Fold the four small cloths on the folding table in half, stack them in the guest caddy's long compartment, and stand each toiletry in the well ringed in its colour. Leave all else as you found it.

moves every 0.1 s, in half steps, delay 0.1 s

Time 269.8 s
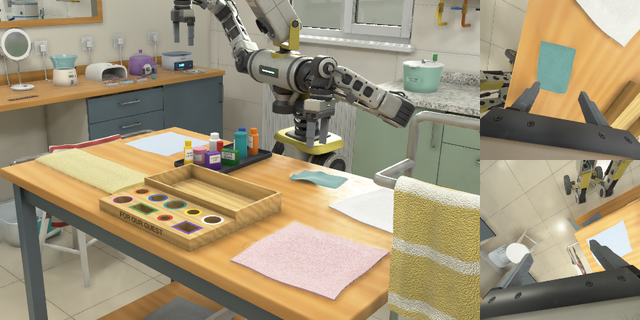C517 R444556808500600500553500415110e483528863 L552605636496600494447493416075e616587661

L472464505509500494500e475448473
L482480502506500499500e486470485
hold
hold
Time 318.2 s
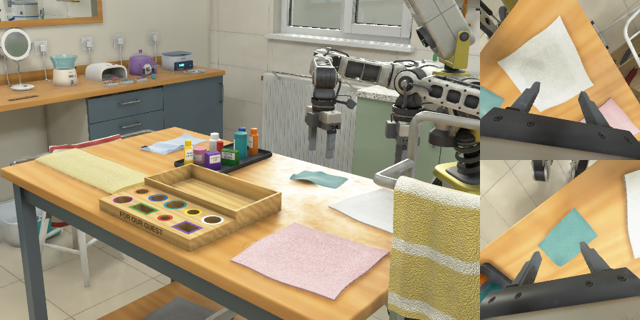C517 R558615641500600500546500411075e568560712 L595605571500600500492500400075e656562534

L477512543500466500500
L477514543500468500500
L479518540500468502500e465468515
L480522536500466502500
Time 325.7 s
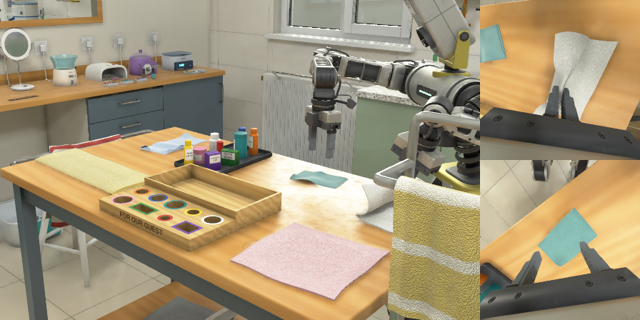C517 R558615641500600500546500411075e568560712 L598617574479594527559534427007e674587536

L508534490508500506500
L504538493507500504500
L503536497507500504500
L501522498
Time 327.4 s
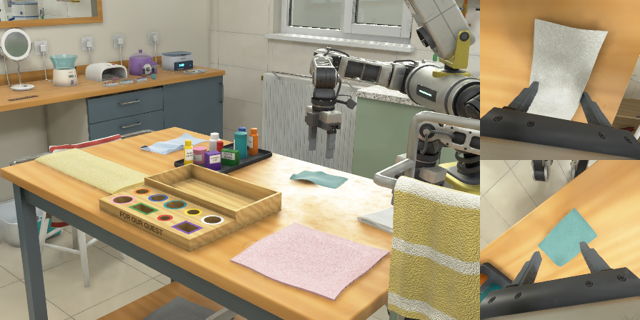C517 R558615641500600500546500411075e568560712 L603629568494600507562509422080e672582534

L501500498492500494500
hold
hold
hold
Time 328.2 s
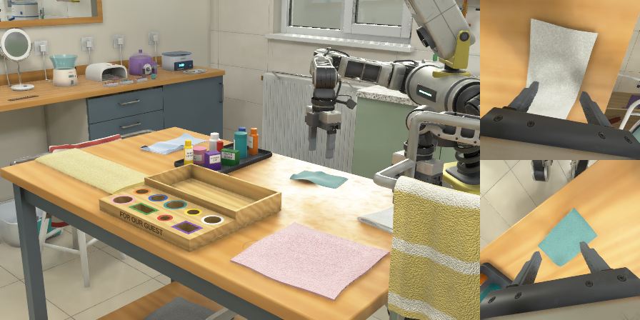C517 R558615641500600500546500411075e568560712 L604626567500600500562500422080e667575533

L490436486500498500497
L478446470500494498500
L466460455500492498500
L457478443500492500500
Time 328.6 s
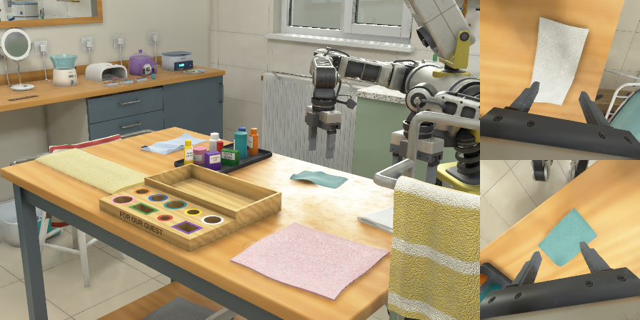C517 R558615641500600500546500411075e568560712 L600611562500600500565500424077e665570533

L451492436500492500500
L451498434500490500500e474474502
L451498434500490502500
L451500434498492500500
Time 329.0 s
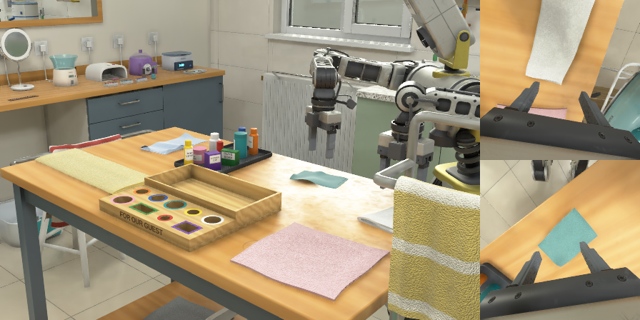C517 R558615641500600500546500411075e568560712 L589609548500600501570500428077e660563534

L451500434498492500500
L451500436498492500500
L454500437500490500500
L455500441500490500500
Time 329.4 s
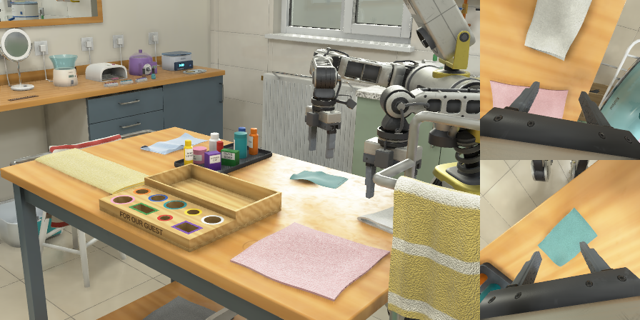C517 R558615641500600500546500411075e568560712 L578609534501600500574500433077e652555535

L457500443499492502497
L460498446499492502500
L466498453498492500500
L479500472
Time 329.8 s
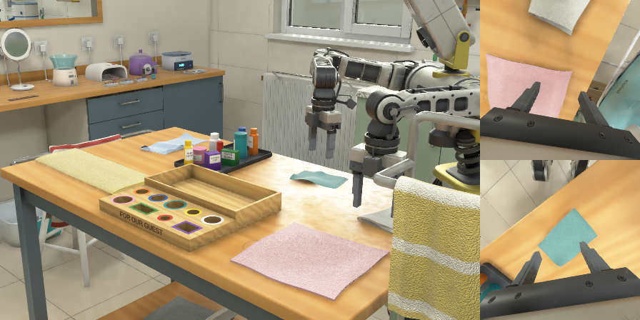C517 R558615641500600500546500411075e568560712 L569609522500600500579500438074e640551539

L492500492500498500500
hold
hold
hold
hold
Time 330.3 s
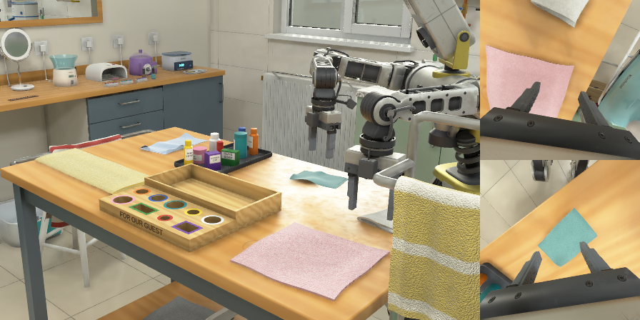C517 R558615641500600500546500411075e568560712 L567609519500600500579500439074e636551540

L504500499 B500500499
R500500502 L505500497 B500500497
R499500504 L505500497500498500500 B500500495
R498500507500502500500 L507500494 B500500492
R498500509 L513500493500498500500 B500500489
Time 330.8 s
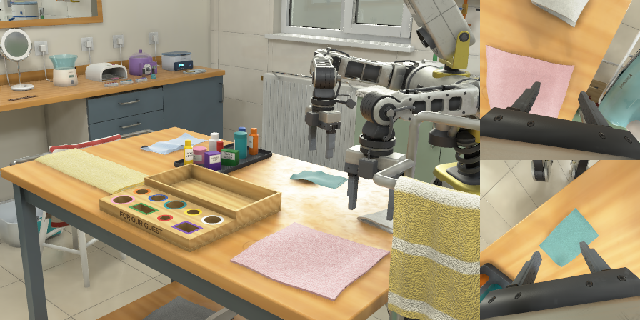C517 R557615642500600500545500411075e568560714 L567609520500600500579500439074e636551540

R498500509500502500500 L516500490500496500500 B500500486
R498500509500504500500 L519500487500496500500 B500500484
R498500507 L525500484500496500500 B500500483
R499500506 L530502480500494500500 B500500481
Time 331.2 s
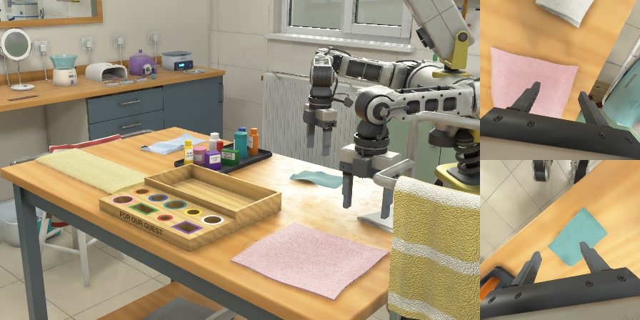C517 R556615648500600500539500408075e570560719 L564609521500600500578500438074e634552540

R499500506 L534500479500494500500 B500500480
R499500506500502500500 L536500477500492500500 B500500479
L537500475500492500500 B500500478
R500500502 L540500472500492500500 B500500477
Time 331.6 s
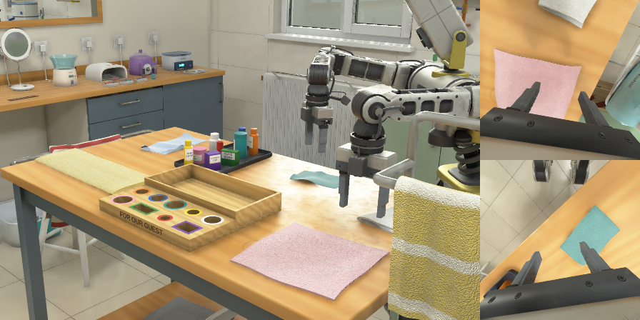C517 R555615655500600500534500406075e574560726 L563609522500600500577500437074e633554539

L541500474500492500500 B500500478
L541500474500492500500 B500500479
L542500471500492498500 B500500479
L542502471500492498500 B500500480
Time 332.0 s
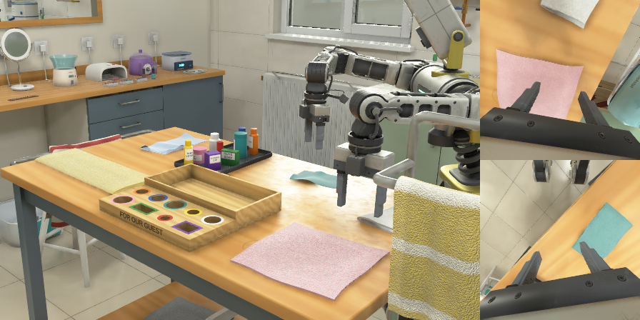C517 R555615664500600500526500403075e579560732 L562609523499600500577501436074e633559538

R500500498 L539500474500492500500 B500500482
R501500494 L537500475500492500500 B500500484
R501500494500498500500 L534500477500492500500 B500500486
R499500494 L532500478500494500500 B500500488
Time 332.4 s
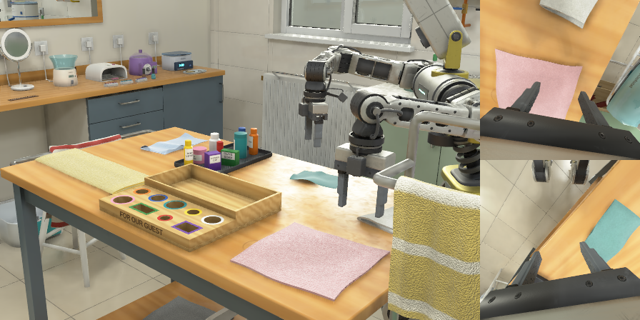C517 R555615670500600500520500402075e583560737 L562609523500600500577500437074e632566537

R498500492500498500500 L528500481500496500500 B500500491
R500500492 L523502484500496498500 B500500494
R500500492500498500500 L518500487500496498500 B500500496
R500500492500498500500 L514500490500496500500
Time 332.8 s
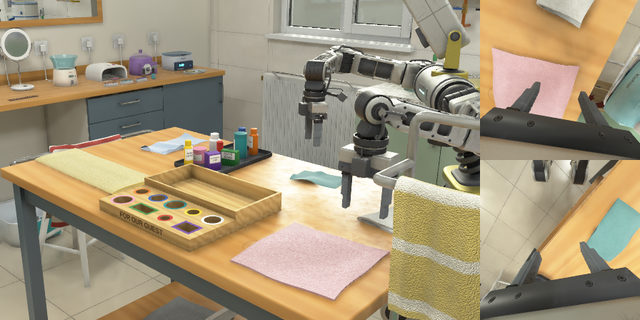C517 R555615671500600500519500402075e584560737 L564609521500600500578500438074e632574537

R500500492500498500500 L511500493
R501500494500498500500 L507500496
R499500496 L505500497
hold
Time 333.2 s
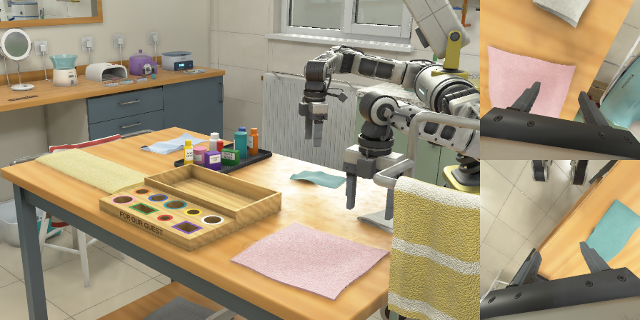C517 R555615670500600500520500402075e584560736 L566609520500600500579500439074e633577537

hold
hold
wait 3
Re500502500 Le504492499
hold
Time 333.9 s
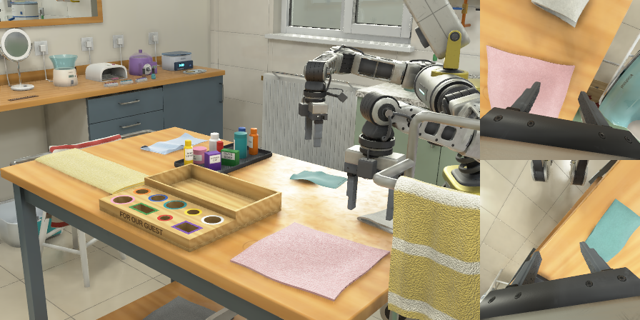C517 R555615670500600500520500402075e584560736 L567609520500600500579500439074e633577537

hold
hold
hold
L502500500
L505500497 B500500498
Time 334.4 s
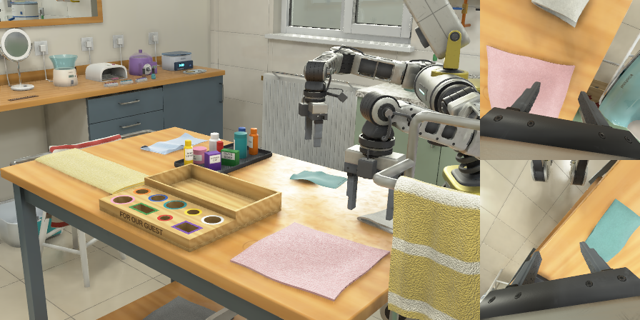C517 R555615670500600500520500402075e584561736 L567609520500600500579500439074e633576537

R500500502 B500500496
R499500506500502500500 L503500497500498500500 B500500494
R499500506 L507500494 B500500493
R501500506 L513500493500498500500 B500500491
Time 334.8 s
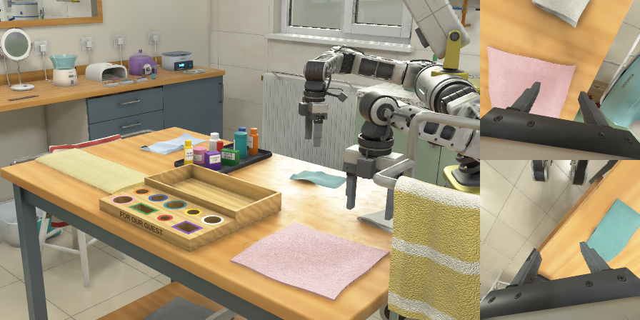C517 R555615671500600500519500402075e585561737 L566609520500600500579500438074e632577537

R501500506500502500500 L516500490500496500500 B500500489
R499500506 L518500489e514508499 B500500487
R499500506 L519500487500496500500 B500500486
R501500506 L523500484500496500500 B500500485
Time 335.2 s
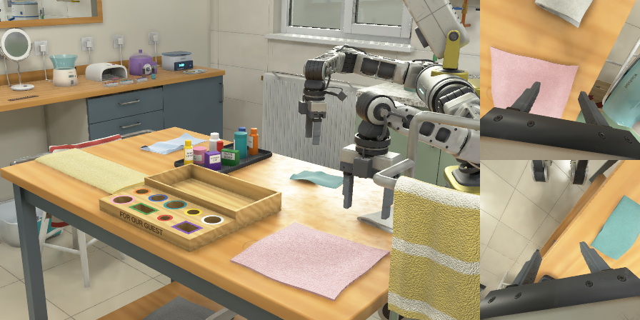C517 R556615676500600500514500401075e588561741 L564609521500600500578500437074e630579538

R501500504500502500500 L526500481500494500500e516512498 B500500483
R501500504 L528500481500494500500e522502497 B500500483
L532502480500494498500e526504498 B500500483
R500500502 L534500479500494500500e524502496 B500500482
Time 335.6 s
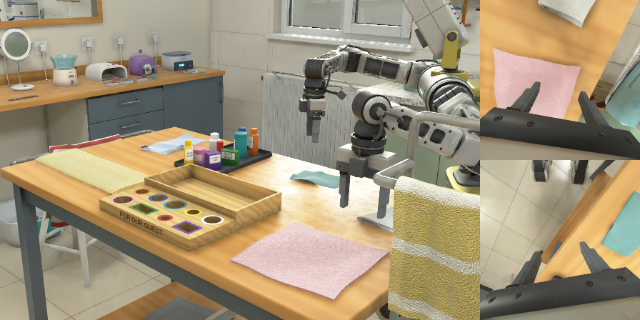C517 R557615683500600500508500400075e592561746 L563609522500600500577501437074e628581539

L534500477500494500500e528502497 B500500482
L534500477500492500500e528500497 B500500482
R500500500 L536500477500492500500e528502497 B500500483
L534500477500494500500e526504498 B500500484
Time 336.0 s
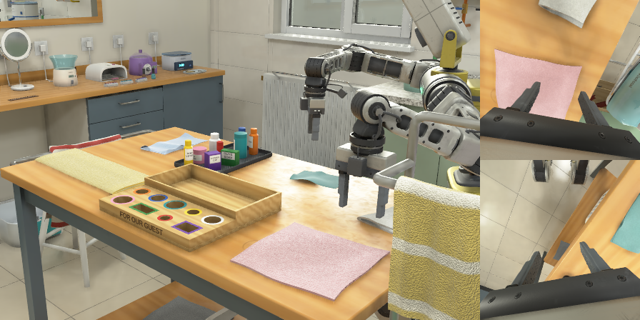C517 R558615689500600500503500400075e597561750 L563609523500600500577501437074e627581540

R500500498 L534500477500494500500e526502498 B500500485
R499500496 L532500478500494500500e524502498 B500500486
R499500496 L530500478500494498500e520502499 B500500487
R499500496 L526500481500494498500e518502500 B500500488
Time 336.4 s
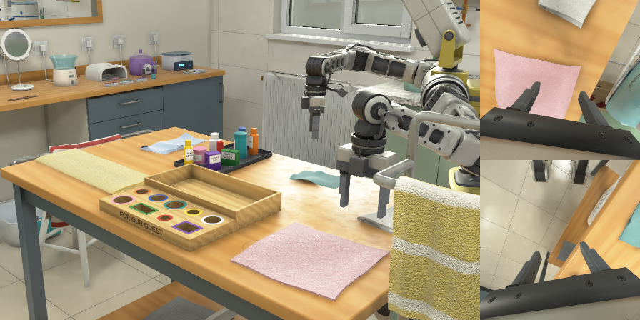C517 R559615693500600500498500400075e601561752 L563609522499600501577501437074e627582541

R499500496500498500500 L525500484500494500500e518504500 B500500490
R499500494 L523500486500496500500e518504500 B500500493
R499500494500498500500 L519502487500496500500 B500500495
R499500494 L514500490 B500500496
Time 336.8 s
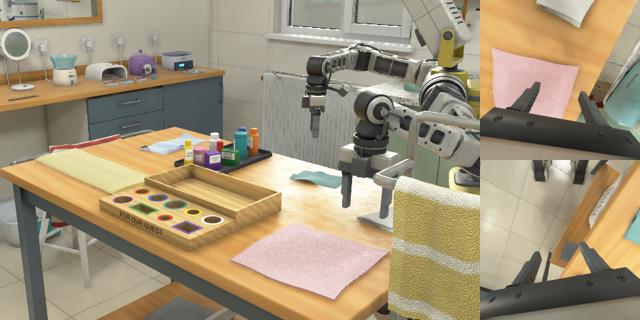C517 R560615696500600500496500400075e603561754 L564609521500600500578500437074e627583542

R497500495500498500500 L511500493500498500500
R497500495 L509500494
R499500494 L507500494500498500500
R499500496500498500500 L505500497
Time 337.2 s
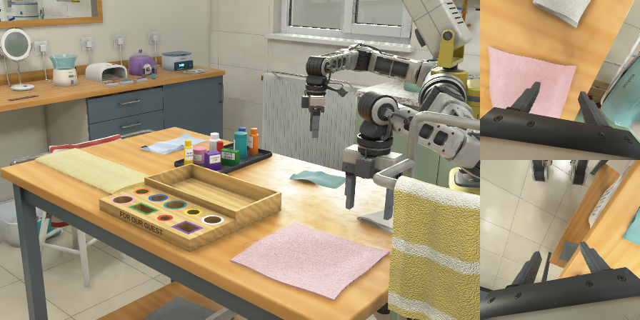C517 R560615695500600500496500400075e603561753 L566609520500600500579500438074e628583542

R500500498
R500500500500500500500
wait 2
R500500500
L498502500
L495504503502502500500
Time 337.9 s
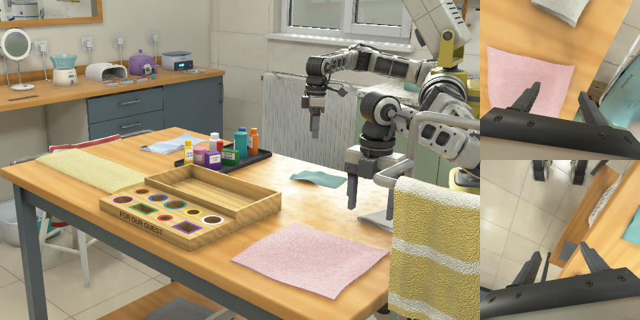C517 R559615695500600500497500400075e603561752 L567609520500600500579500439074e629584542

L491508506
L488512509504502499500e490508502
L484516512506504499500e484514504
L481518515506506499500e482508502
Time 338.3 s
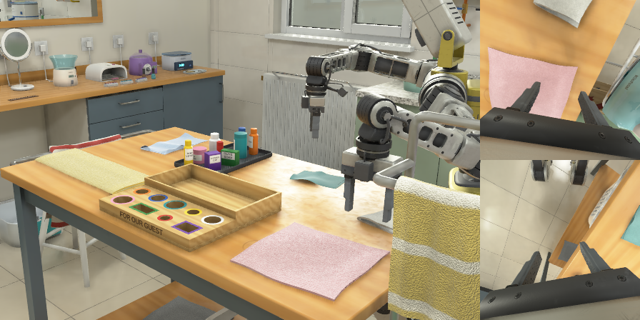C517 R559615695500600500497500400075e603561752 L565610521500600502578501438074e627584542

L477520516506506501500e482508502
L474520519506508501500e478510503
L470520522506508499500e472510505
L469518524506508499500e472506505
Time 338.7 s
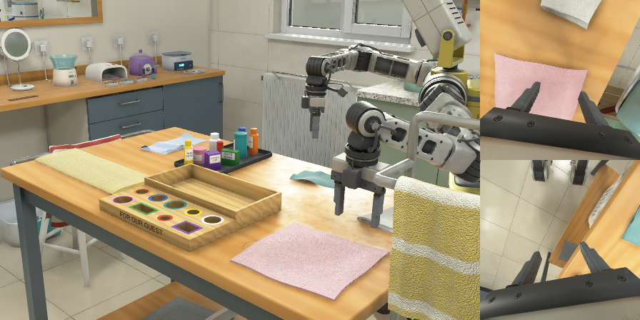C517 R559615695500600500497500400075e603561752 L560615525501600507575504434074e623587543

L467518525508510500500e470504505
L465516525506510501500e466504506
L463512524504508499500e469500508
L464508521504510499500e469496508
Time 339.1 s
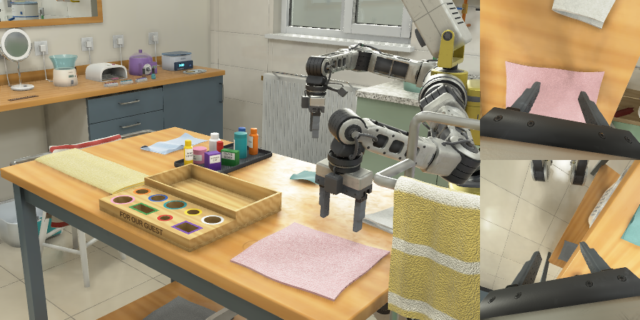C517 R559615695500600500497500400075e603561752 L553619530503599512570507429074e616588545

L465504519502510500500e469494508
L465498517500508500500e469490508
L466494514500508500500e471490509
L469492510498506500500e473484507
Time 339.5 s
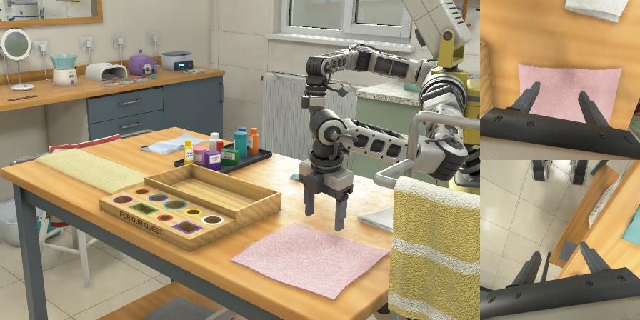C517 R559615695500600500497500400075e603561752 L545620535504599513565507424074e609586546

L474488502496504501500e479480505
L478484495496504501500e481476505
L481480490497502503500e484478504
L486478483495500503500e490478502
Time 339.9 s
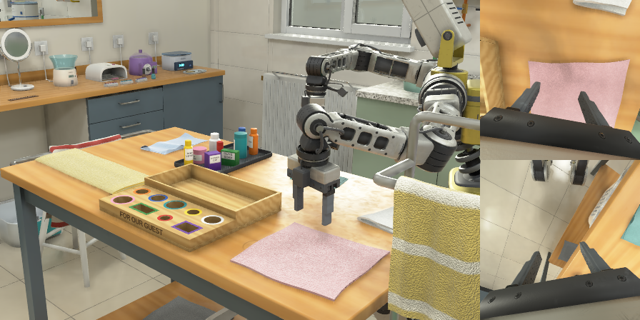C517 R559615695500600500497500400075e603561752 L539617535505599511562505422074e603581548

L492478477494498501500e492476502
L497476472494498501500e494472499
L503476468494496501500e500474498
L508476465494492501500
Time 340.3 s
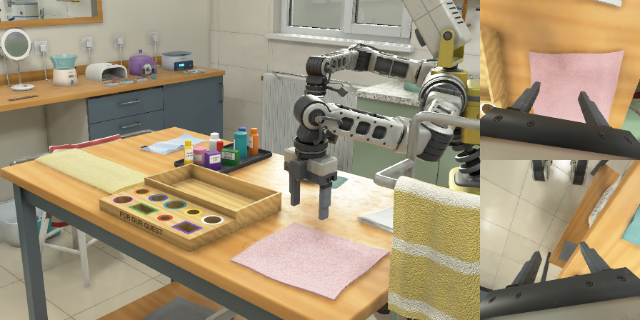C517 R559615695500600500497500400075e603561752 L537612530503600507562503422074e602576548

L511478460494492501500e508476498
Re498502500 L517482459494492501500e509478496
L523482457494490501500e513480493
L528482454496488501500e515482494
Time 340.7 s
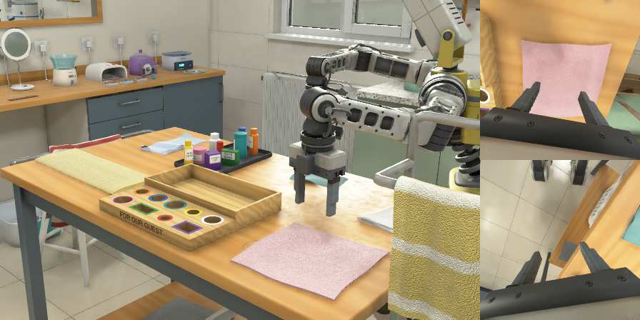C517 R559615695500600500497500400075e603561752 L539608522502600503567501425074e603571548

L529488458498490500500e515486494
L528494462498490500500e515490494
L528494464498490500500e513494495
L529496468498490500500e513494493
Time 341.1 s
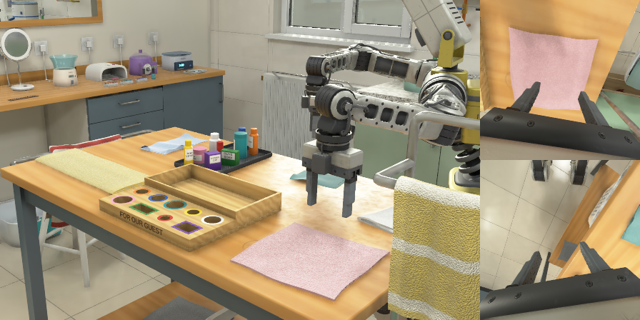C517 R559615695500600500497500400075e603561752 L545605513500600501573500431074e606567546

L526498473498492500500e515494494
L525500475500492500500e514496497
L521502478500494500500e512498497
L517502484500494500500e508500498
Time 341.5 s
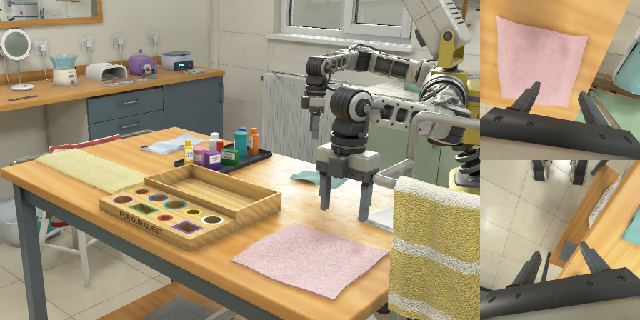C517 R559615695500600500497500400075e603561752 L551604506500600500577500437074e609566545

L514502488e508500498
L510502491500498500500
L505500495
hold
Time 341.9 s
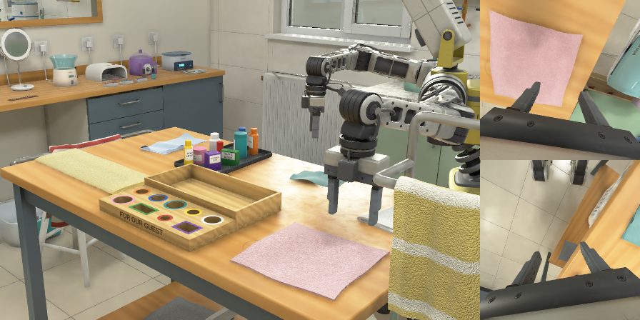C517 R559615695500600500497500400075e603561752 L554605503500600500579500439074e611566545

hold
hold
L502500500
R500500502 L503500497500498500500 B500500498
R501500504 L505500497 B500500495
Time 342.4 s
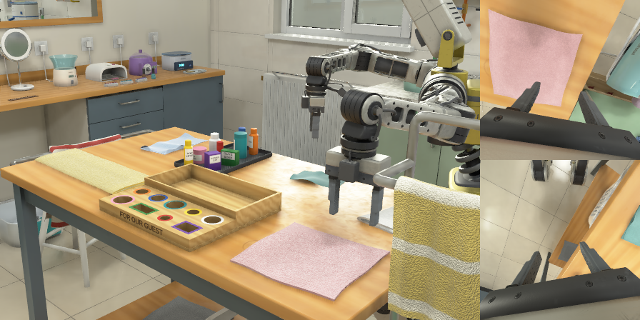C517 R559615695500600500497500400075e603561752 L555605503500600500579500439074e611566545

R501500506500502500500 L507500496 B500500492
R502500508 L511500493500498500500 B500500490
R502500508500502500500 L516500490 B500500489
R501500506500502500500 L521500487500496500500 B500500487
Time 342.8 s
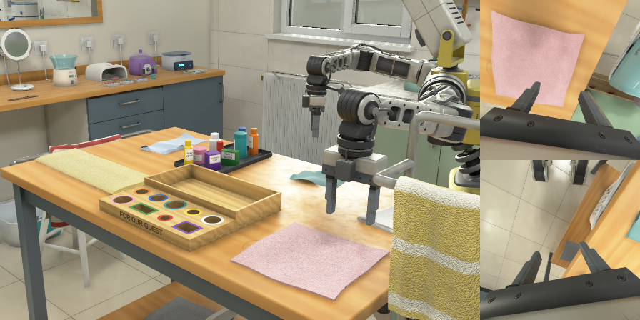C517 R560615698500600500494500400075e606561755 L553605504500600500579500438074e610566546

R503500505500502500500 L524500482500494500500 B500500485
R503500505 L528500481500494500500 B500500483
R501500506500502500500 L532498480500494500500 B500500481
R501500506 L536500477500494500500 B500500480
